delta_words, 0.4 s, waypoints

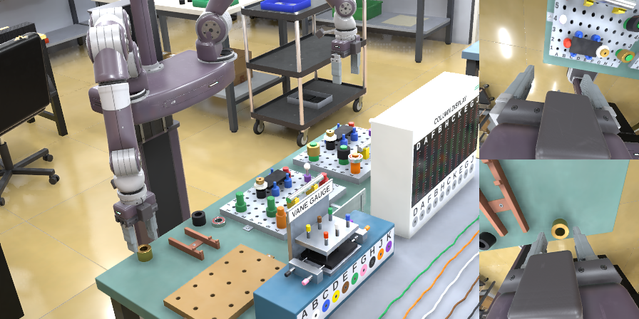R -323 839 1244, 1 100 1, -67 1 -74, 54. L 281 676 1855, 0 100 0, -67 0 -74, 94. Base. Camera 892, -4 46 89, 100 10 0

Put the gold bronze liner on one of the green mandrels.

R left 1 down 32 near 1 tipaway 0 L away 1 B500500500
